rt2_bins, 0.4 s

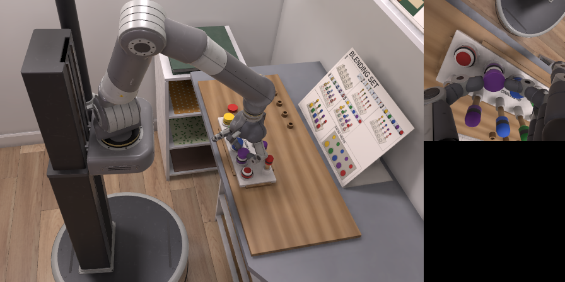R 459 -57 70, -2 3 -100, -59 81 3, 32, tips 0 -29 158, 30 107 171, 0 26 159, -30 101 174. Base. Camera 179 -943 1098, 13 67 -73, 99 -12 7

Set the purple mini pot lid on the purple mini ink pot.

0 128 128 121 128 128 128 227 128 128 128 128 128 128 128 128 128 128 128 128 128 128 128
